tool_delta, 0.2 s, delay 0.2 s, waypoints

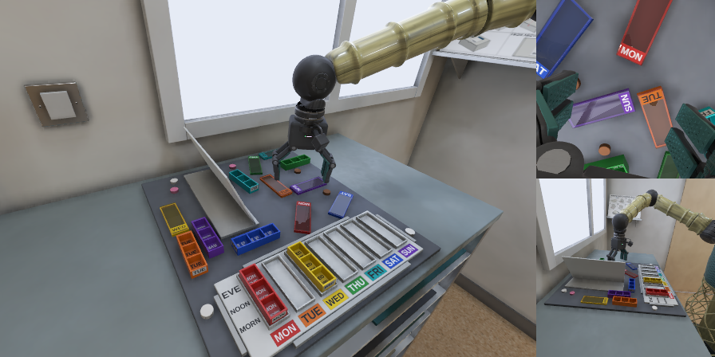R 96 331 547, 0 100 2, -100 0 3, 106. Base. Camera 398, 2 53 85, 100 -4 0

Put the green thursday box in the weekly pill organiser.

R400500506499502454500 B500500500
